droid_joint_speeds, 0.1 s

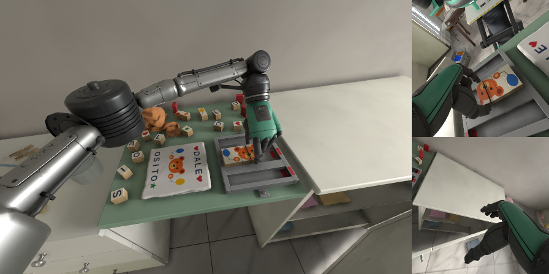R joints 75 129 -22 119 124 -77 10, 353 -408 312, 0 0 -100, 100 0 0, 96, tips 15 -12 123, 21 106 124, 4 106 125, -13 107 122, -28 104 102. L joints 104 11 -88 62 123 -100 -104, 511 -14 39, 1 -1 -100, 93 37 0, 33, tips 15 -14 124, 15 -79 126, 7 -45 63, -10 -43 56, -22 -42 51. Torso joints 129. Base. Head 15 28. Camera 212 23 376, 68 22 -70, 24 -97 -7

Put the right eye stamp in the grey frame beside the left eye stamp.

[0.00, 0.00, 0.01, 0.00, 0.00, 0.00, 0.00, 0.00, 0.000, 0.000, 0.000, 0.000, 0.000, 0.000, 0.000, 0.000, 0.000, 0.000, 0.000, 0.000, 0.000, 0.000, 0.000, -0.01, 0.04, 0.00, 0.02, -0.01, -0.01, -0.02, 0.81, 0.000, 0.000, 0.000, 0.000, 0.000, 0.000, 0.000, 0.000, 0.000, 0.000, 0.000, 0.000, 0.000, 0.000, 0.000, 0.000, 0.000, 0.000, 0.00, 0.00, 0.00]
